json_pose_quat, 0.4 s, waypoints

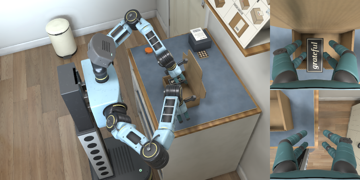R 392 -225 162, 21 0 -98, 0 -100 0, 39, tips 18 -27 131, 19 28 131, -19 28 131, -19 -28 131. L 480 36 127, 40 1 -92, 1 -100 0, 68, tips 18 43 131, 19 -41 131, -19 -30 130, -19 29 130. Base. Camera 70 -973 1422, 9 61 -78, 96 -26 -10
{"right": {"position": [0.392, -0.225, 0.162], "rotation": [0.002, -0.994, -0.001, -0.105], "gripper": 0.039, "thumb": [0.018, -0.027, 0.131], "index": [0.019, 0.028, 0.131], "middle": [-0.019, 0.028, 0.131], "ring": [-0.019, -0.028, 0.131]}, "left": {"position": [0.480, 0.036, 0.127], "rotation": [0.003, -0.979, -0.007, -0.203], "gripper": 0.068, "thumb": [0.018, 0.043, 0.131], "index": [0.019, -0.041, 0.131], "middle": [-0.019, -0.030, 0.130], "ring": [-0.019, 0.029, 0.130]}, "base": [0.000, 0.000, 0.000]}

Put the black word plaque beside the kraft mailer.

{"right": {"position": [0.392, -0.224, 0.162], "rotation": [0.001, -0.994, -0.001, -0.106], "gripper": 0.040}, "left": {"position": [0.431, 0.140, 0.148], "rotation": [0.004, -0.989, -0.001, -0.147], "gripper": 0.072, "thumb": [0.018, 0.044, 0.131], "index": [0.019, -0.044, 0.131], "middle": [-0.019, -0.032, 0.130], "ring": [-0.019, 0.032, 0.130]}}
